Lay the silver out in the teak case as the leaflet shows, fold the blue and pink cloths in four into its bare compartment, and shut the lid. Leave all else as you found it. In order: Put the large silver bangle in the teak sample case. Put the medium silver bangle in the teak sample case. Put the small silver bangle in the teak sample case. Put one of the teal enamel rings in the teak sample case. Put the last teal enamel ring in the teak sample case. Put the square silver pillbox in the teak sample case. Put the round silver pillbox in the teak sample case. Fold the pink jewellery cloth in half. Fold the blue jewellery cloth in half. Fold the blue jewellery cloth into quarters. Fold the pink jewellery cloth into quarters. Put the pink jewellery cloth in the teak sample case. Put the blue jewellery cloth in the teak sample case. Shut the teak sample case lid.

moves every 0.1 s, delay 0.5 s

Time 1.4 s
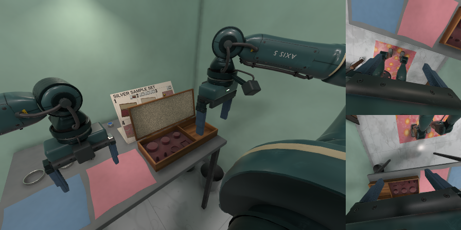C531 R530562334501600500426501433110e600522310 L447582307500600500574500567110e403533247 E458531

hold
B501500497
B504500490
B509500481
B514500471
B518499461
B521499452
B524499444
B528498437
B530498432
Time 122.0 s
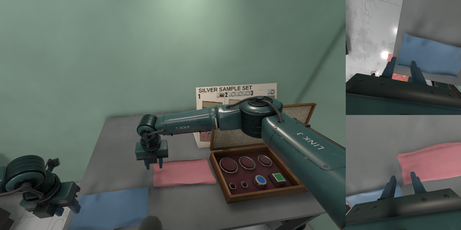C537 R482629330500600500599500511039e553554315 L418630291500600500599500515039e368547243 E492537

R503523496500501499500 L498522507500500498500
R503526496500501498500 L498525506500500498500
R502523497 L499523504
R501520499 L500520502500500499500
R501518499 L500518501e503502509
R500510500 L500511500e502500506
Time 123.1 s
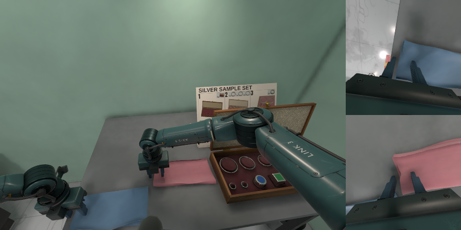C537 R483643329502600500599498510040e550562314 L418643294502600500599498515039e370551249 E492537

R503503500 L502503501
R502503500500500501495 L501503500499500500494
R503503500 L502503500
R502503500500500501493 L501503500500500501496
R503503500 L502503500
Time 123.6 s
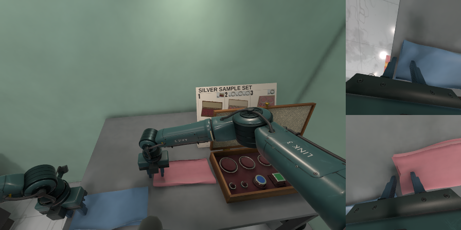C537 R483642329503600500599497510031e551561314 L418643294503600501599497515031e370551249 E492537

R503503501500500500495 L501503500500500500495
R504503501 L502503500
R505504501499500499493 L501503500499499501496
R506504501 L502503500
R506504501500500499493 L502503500500500501494
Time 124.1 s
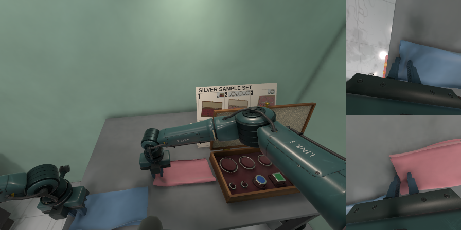C537 R484642329502600501599498510021e552561314 L420643294502600501599498514021e370551250 E492537

R507504501500500499493 L504503501500500500494
R508504502 L503503501499500500500
L503503500
R504503502 L503502500
R504498501 L502498500
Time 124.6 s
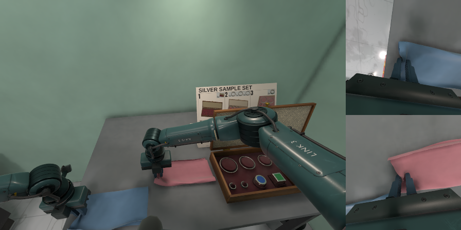C537 R485642329501600500599499511008e553561314 L421643294502600501599497515007e371552251 E492537

R504492501 L501492500
R501484501500500500495 L501484500
R500480501 L500480500
R500487500 L500486500
hold
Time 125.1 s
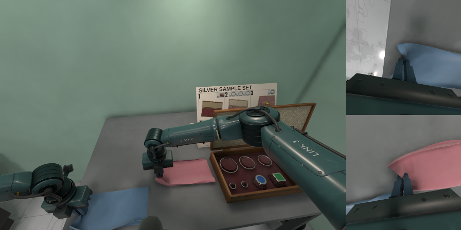C537 R487642329502600500599498510004e555561314 L422643294502600500599498515004e371552252 E492537

hold
hold
R500499500
hold
R500500500
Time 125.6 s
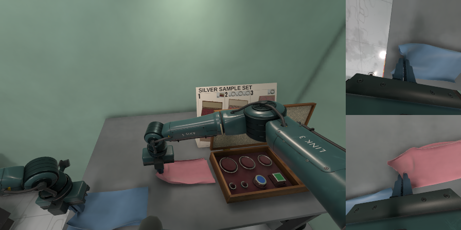C537 R487636329502600500599498511002e556557315 L422636294502600500599498515005e370549249 E492537

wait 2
R507490500500500501500 L507490501500500501500
R516480501500501502500 L516479502500500502500
R527473502500501500500e528479501 L526472504500500502500
R534472502500500497500 L533472504
R539477502500500495500 L539478505
R543484502500500494500 L542485506
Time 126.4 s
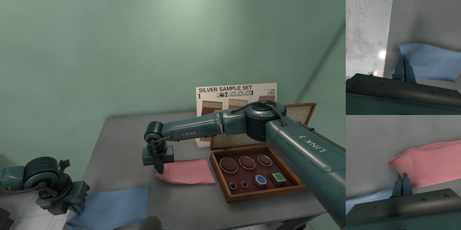C537 R488635329502600500599498511002e558556315 L422636294502600500599498515005e370549250 E492537

R547494502500500494500 L545495506e528498542
R547504502500500494500 L546504506e531503541
R542512502500500495500 L542512505
R536517502500500496500 L537517505500500500500
R530522501 L530521504
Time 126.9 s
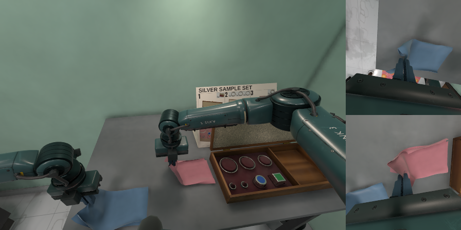C537 R504622330505600501599495510002e574547314 L439623296500600500599500515005e377547264 E492537

R525524501500500499500 L525524503
R519522500500500499500 L518523502
R512520501 L512520501
R508519501 L508519501
R506518500500500500514 L506519501500500500512
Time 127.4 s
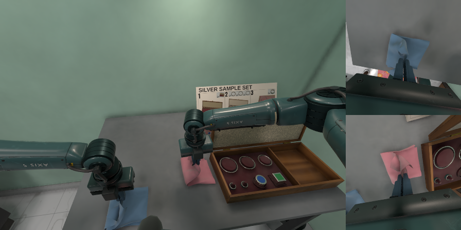C537 R527626331514599502599486510002e588547309 L461627300500600500599500515005e394551283 E492537

R504511500 L503512500
R501504500
L500500500
hold
R501500500500500498500 L502500501
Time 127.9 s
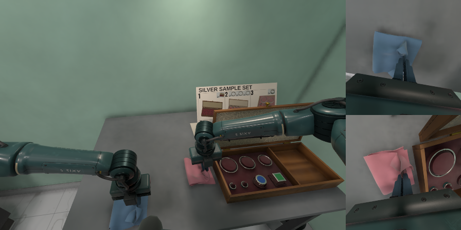C537 R535638331514599501598485510004e591553308 L469639301500600500599500515006e401559287 E492537

R502499500501500496500 L505500501
R504499501501500493500e491494505 L508500501
R506499501501500491500 L509500501
R507499501501500489500 L511500501
R508500501501500489500 L511500501
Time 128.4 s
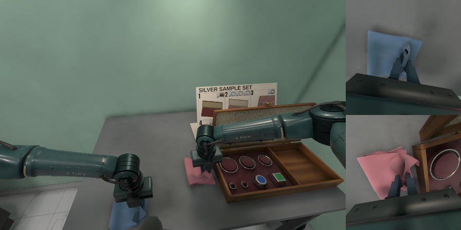C537 R535640331515599501598485510016e591553308 L470641301500600500599500515017e402560287 E492537

R506499501501500491500 L510500502
R505499500501500493500 L507500501
R503500500501500495500 L504500500
hold
hold
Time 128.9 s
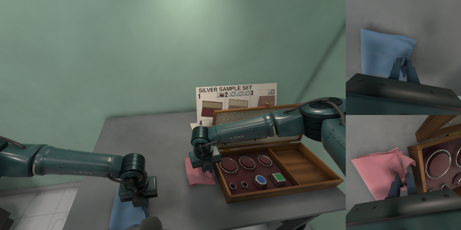C537 R538640332530595503595470510016e584552311 L475641301500600500599500515017e406561289 E492537

hold
R497487499 L500487500
R492475499500500501519 L499475500
R480473499499500508500 L491467499
R468480498498500515500 L482464498
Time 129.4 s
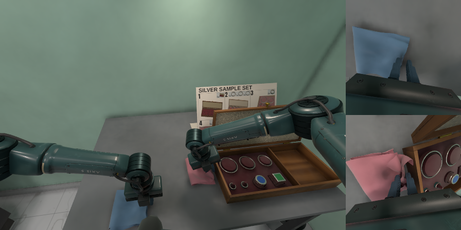C537 R540639332538592504592461509016e582552312 L477641302500600500599500515017e408561290 E492537

R460488498498500518500 L473462497
R456494497498500519500 L466462495
R457500497498500518500 L462463495
R464503498498500515500 L461465495
R479503499499500509500e498505500 L460467495e467478465
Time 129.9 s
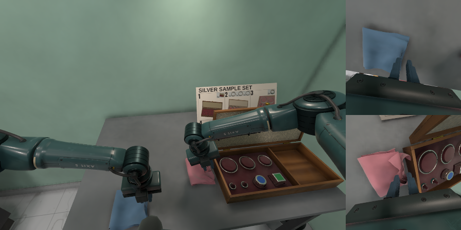C537 R534630331531595504595469509029e583548311 L474630301500600500599500515017e402554289 E492537

R493501500e498498501 L459468494
R499500500500500501500e501497500 L457468494
R500500500e500499500 L457469494
Re500500500 L457470494
L456471495
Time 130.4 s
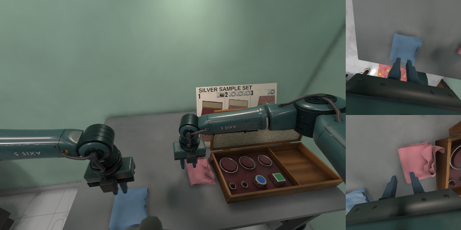C537 R514629330503600500599497510035e582551312 L458612299500600500599500515017e387544277 E492537

L456472495
L455472495
L455473494
L455475494
L462480495
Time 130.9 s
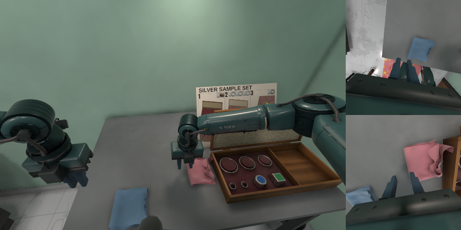C537 R512629330499600500600501510035e582551312 L433593295500600500599500515017e370536250 E492537

L470486496
L483493499
L494498500
hold
hold
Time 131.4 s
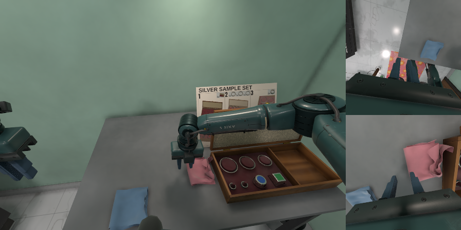C537 R512629330499600500600501510035e582551312 L409578291500600500599500515017e366538231 E492537

R508510502
R515521505500499500500
R515524505
R510522503
R505522502
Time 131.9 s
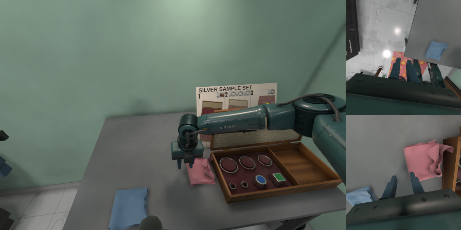C537 R512629330499600500600501510035e582551312 L403576291500600500599500515017e366538228 E492537

R502519500
R500511500
hold
R501505500
hold
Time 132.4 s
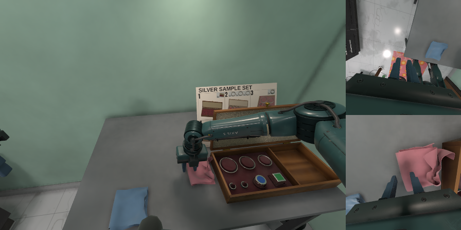C537 R518639332500600500599500511035e584556310 L403576291500600500599500515017e366538229 E492537

hold
R502504500500500500495
R503503500500500500491
R502503500
R501502500500500501493
R502503500
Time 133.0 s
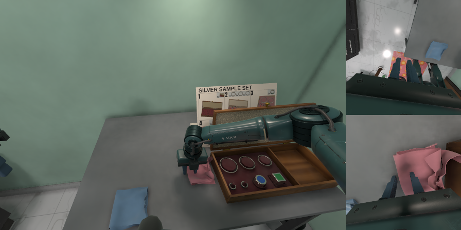C537 R518642332500600500599500511035e584557310 L403576291500600500599500515017e366538229 E492537

R502503500500500501496
R503503500
R503503500499500500494
R503503500
R504503499500500500494
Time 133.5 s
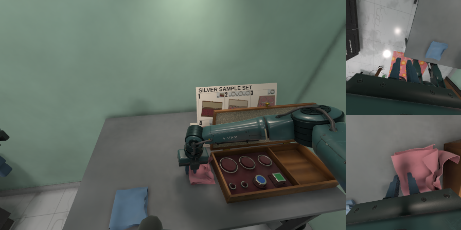C537 R520642333501600500599499510020e584557310 L403576291500600500599500515017e366538229 E492537

R506503499500500500494
R507503500500500500495
R506503500500500500495
R504502499
R502498499499500499500
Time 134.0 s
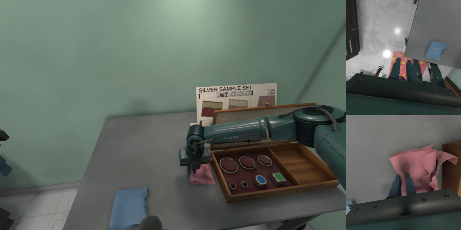C537 R520642333500600500599500510013e585557310 L403576291500600500599500515017e366538229 E492537

R502492500
R500484500
R500480500
R500487500
R500495500
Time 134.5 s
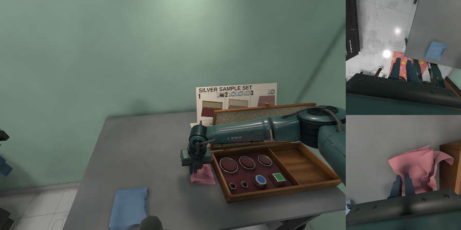C537 R522642333499600501599500511009e587557309 L403576291500600500599500515017e366538229 E492537

hold
hold
hold
R493503499
R486506499
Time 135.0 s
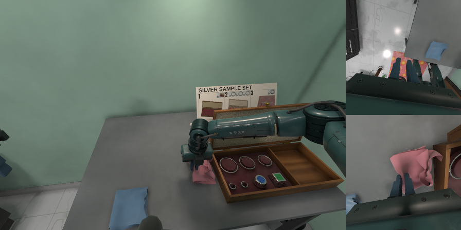C537 R522635333500600500599500511009e588554309 L403576291500600500599500515017e366538229 E492537

R484507499
R485508499
R487510498
R490511499500500500511
R494507499
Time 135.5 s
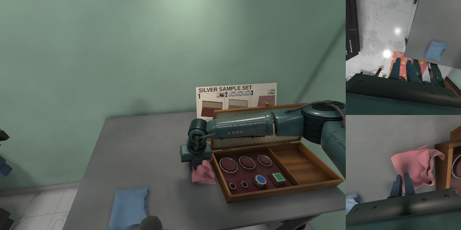C537 R519636332500600500599500511009e586554310 L403576291500600500599500515017e366538229 E492537

hold
hold
R501498500501500500510
R500489500
R501478500500500500500
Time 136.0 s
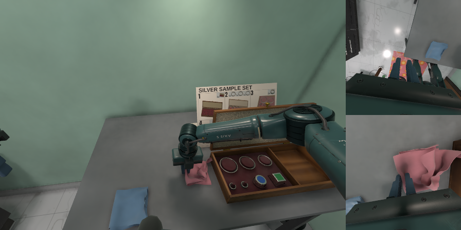C537 R513641332500600500599500511020e580558311 L403576291500600499599500515017e366538229 E492537

R504471501e508482500
R509471502500500500525e513480498
R518477502 L500500500
R525484502
R528488503499500500500
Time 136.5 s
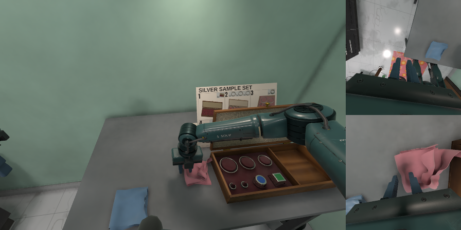C537 R513638331500600500599500511030e580557311 L403576291500600499599500515017e366538229 E492537

R526491503
R516495502
hold
hold
hold
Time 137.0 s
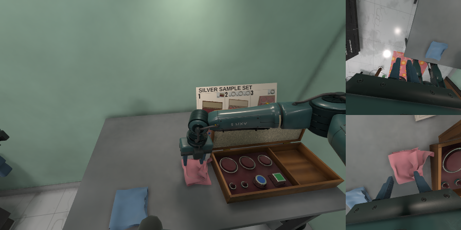C537 R524625333500600500599500511055e591548308 L403576291500600499599500515017e366538229 E492537

hold
R506510501500498500500
R511519501500496500500
R511523501500496500500
R506521501
R502520501
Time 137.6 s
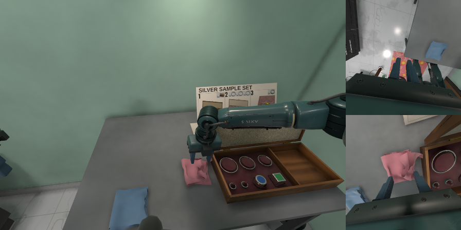C537 R528623333500600500599500511055e594547306 L403576291500600500599500515017e366538229 E492537

R501519500
R500519499
R500517500
R500510500
R500503500
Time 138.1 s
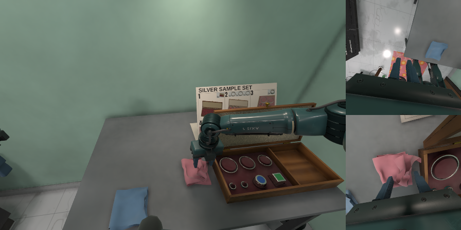C537 R532633334500600500599500516055e595552305 L403576291500600500599500515017e366538229 E492537

hold
R500500500500499500485
hold
hold
hold
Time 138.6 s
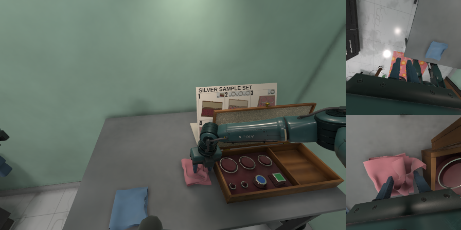C537 R532641334500600500599500516055e594556305 L403576291500600499599500515017e366538229 E492537

R501500500500500500490
R501500500500500500490
R501500500500500500493
hold
hold
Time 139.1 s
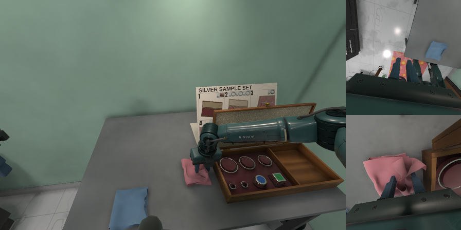C537 R532641334500600500599500516040e594556305 L403576291500600499599500515017e366538229 E492537

hold
R500500500500500500490
hold
R500500500500500500492
R501500500500500501493
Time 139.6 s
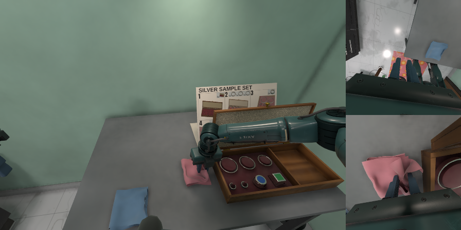C537 R532641334500600500599500516024e594556305 L403576291500600499599500515017e366538229 E492537

hold
R500500500
hold
hold
hold
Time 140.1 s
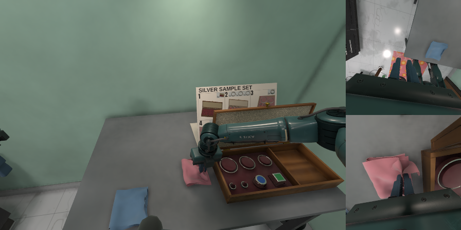C537 R532641334500600500599500516006e595556305 L403576291500600500599500515017e366538229 E492537

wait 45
R500499500
R497492500
R494484500500500500495
R489480499e494489505
R486480497
R482480497500501499500
R477481497
R474483497500500500500
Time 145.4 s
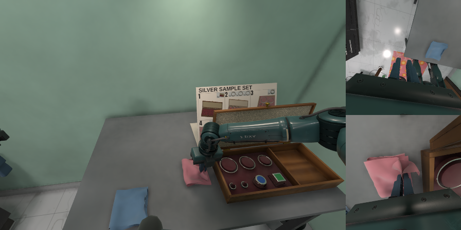C537 R531638334499600500599501516005e595554305 L403576291500600499599500515017e366538229 E492537

R472487496
R471491496
R470494496
R472496496
R476497497
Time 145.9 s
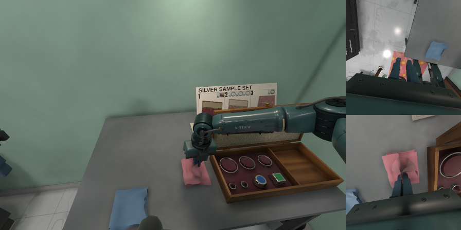C537 R522628332500600500599500516003e588550309 L403576291500600499599500515017e366538229 E492537

R485498498
hold
hold
hold
hold
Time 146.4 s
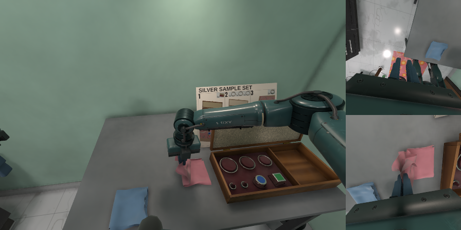C537 R507624330500600500599500516003e576550313 L403576291500600499599500515017e366538229 E492537

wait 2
R490497499
R481494498
R476496497e476496505
R476501497
R478505497501500500500
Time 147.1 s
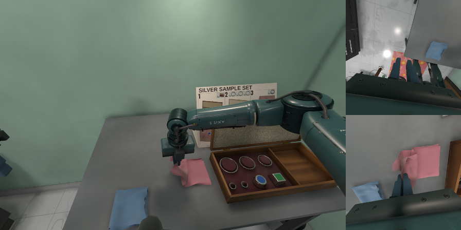C537 R504623330500600500599500516003e575550314 L403576291500600499599500515017e366538229 E492537

R481508497
R488506498
hold
hold
hold
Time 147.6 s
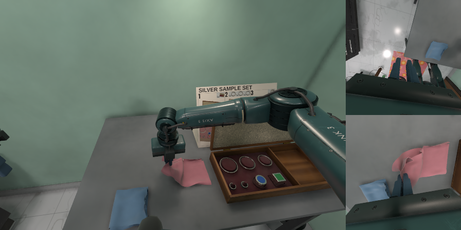C537 R494622328500600500599500516003e564549316 L403576291500600499599500515017e366538229 E492537

hold
R494504499
R487509498499499500500
R484512498
R485513498
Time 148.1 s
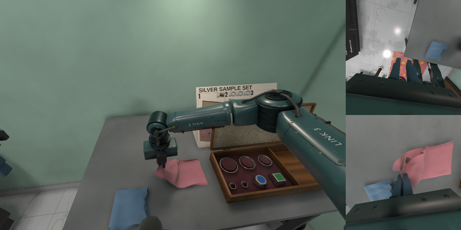C537 R490624328500600500599500516003e561550316 L403576291500600500599500515017e366538229 E492537

R487514498
R488515498
R489515499
R490514499
R494509499
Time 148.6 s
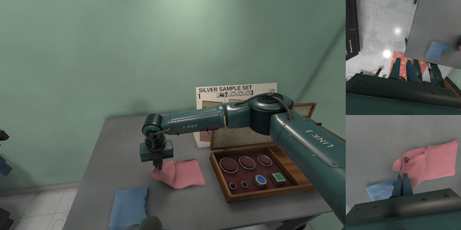C537 R485627327500600499599500517003e557553316 L403576291500600499599500515017e366538229 E492537

R498503500
hold
hold
hold
R506489500
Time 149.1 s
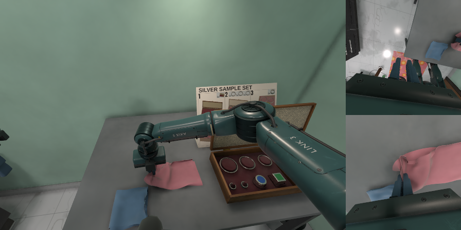C537 R478636326500600499599500517003e549558314 L403576291500600499599500515017e366538229 E492537

R512478501
R519473503
R526475503
R531479504
R535485504
R537495504500501499500
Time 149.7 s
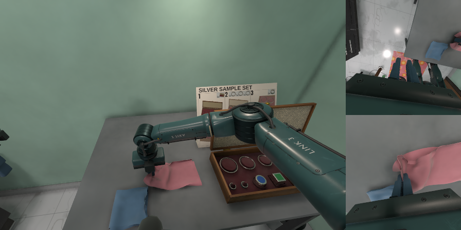C537 R480633326500600500599500517003e552556315 L403576291500600499599500515017e366538229 E492537

R538503505
R536510504
R532515504
R528519504
R524521503
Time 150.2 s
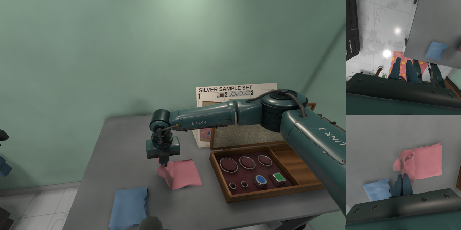C537 R496622328500600500599500517003e569549315 L403576291500600500599500515017e366538229 E492537

R519521502
R515519501
R511518501e506504497
R507517501
R504511501500499500500
